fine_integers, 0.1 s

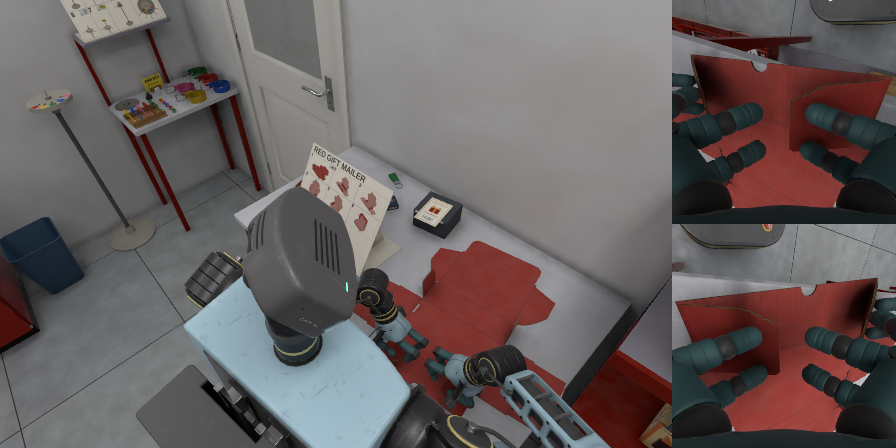R 331 -115 37, -1 46 -89, 0 89 46, 30, tips 19 -24 110, 19 23 109, -19 23 109, -19 -22 109. L 331 -16 38, -1 -45 -89, 0 89 -45, 30, tips 18 23 109, 19 -23 109, -19 -23 109, -19 22 109. Base. Camera -106 -262 991, 50 51 -70, 64 -76 -8
33118,-11525,3728,-38,-30464,-7411,3038,1858,-2364,10974,1857,2294,10892,-1857,2311,10901,-1857,-2250,10948,33084,-1611,3830,34,-30486,7337,3008,1846,2328,10914,1857,-2300,10875,-1857,-2300,10875,-1857,2179,10916,0,0,0

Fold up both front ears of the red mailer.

32986,-10914,1208,13,-30131,-8827,3002,1858,-2347,10905,1857,2269,10908,-1857,2334,10912,-1857,-2402,11029,32970,-2179,1287,-1,-30163,8839,3071,1842,2385,10922,1857,-2321,10885,-1857,-2321,10885,-1857,2479,11015,4,-1,0
